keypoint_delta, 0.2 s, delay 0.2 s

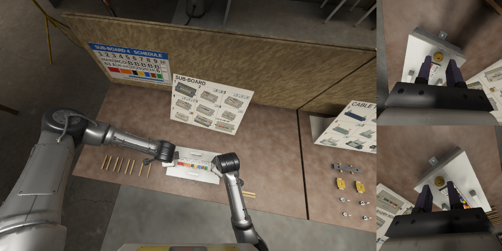R 152 766 74, 0 100 0, -61 0 -80, 34. L -90 766 115, 1 100 1, -10 0 100, 34. Base. Head 0 69. Camera 891, 0 93 36, 100 0 0

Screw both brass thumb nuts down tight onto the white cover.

R546442492501501501501501501 L454443509499500499499500499 B500500500
